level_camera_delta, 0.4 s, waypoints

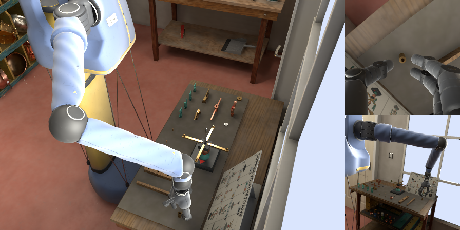R -3 1335 711, -3 100 6, -48 -7 87, 34, tips 0 -29 176, 15 27 178, -15 28 178. Base. Camera 1413, -2 72 70, 100 3 0

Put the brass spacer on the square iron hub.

R501538499499500499499t500500500i500500500m500500500
